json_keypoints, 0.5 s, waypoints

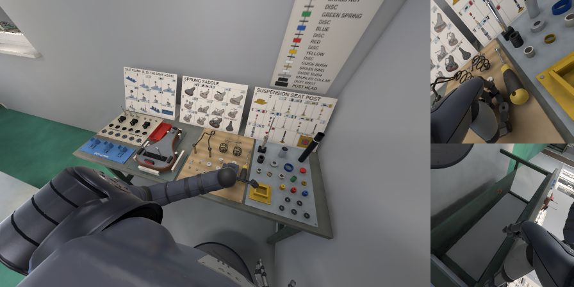R 229 -164 702, 95 -2 -30, -5 98 -22, 96, tips 15 -12 123, 21 106 124, 4 106 125, -13 107 122, -28 104 102. L 454 147 788, 0 0 -100, -97 -24 0, 8, tips 18 -30 107, 19 -62 109, 6 -44 67, -10 -40 60, -21 -40 54. Head 32 49. Camera 117 41 1448, 56 35 -75, 52 -85 0
{"right": {"points": [114.7, -161.2, 738.1, 231.9, -220.2, 714.9, 226.5, -107.1, 689.8], "thumb": [15.0, -12.1, 123.1], "index": [21.1, 105.7, 124.2], "middle": [4.0, 106.3, 125.3], "ring": [-12.5, 106.7, 121.6], "little": [-28.1, 104.4, 102.2]}, "left": {"points": [453.7, 146.8, 908.4, 440.3, 143.4, 788.4, 467.5, 150.2, 788.5], "thumb": [18.4, -29.7, 106.9], "index": [19.0, -62.1, 108.5], "middle": [6.2, -43.5, 66.9], "ring": [-9.7, -39.9, 59.5], "little": [-21.0, -40.0, 53.7]}, "head": [0.551, 0.849]}

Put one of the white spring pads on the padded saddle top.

{"right": {"points": [114.8, -161.3, 737.9, 232.1, -220.3, 714.8, 226.7, -107.2, 689.6], "thumb": [14.9, -12.0, 123.1], "ring": [-12.6, 106.7, 121.6]}, "left": {"points": [449.9, 173.6, 937.7, 440.4, 171.6, 817.6, 459.9, 175.9, 817.7], "thumb": [18.2, -39.5, 101.8], "index": [20.4, -50.1, 102.3], "middle": [6.2, -44.0, 63.7], "ring": [-9.7, -41.5, 56.7], "little": [-21.2, -41.1, 51.4]}}
